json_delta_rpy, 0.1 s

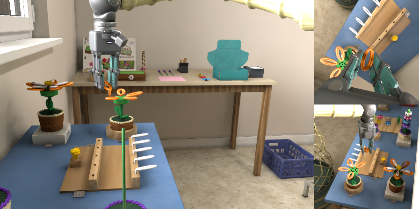R 758 -226 211, 2 -2 -100, 81 59 1, 29. Camera 516 585 377, 10 -96 -27, -99 -11 2

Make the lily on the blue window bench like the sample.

{"arm": {"position": {"x": 5.5, "y": -18.5, "z": 1.4}, "rotation": {"roll": -0.1, "pitch": -0.2, "yaw": 8.1}, "grip": 0.12}}
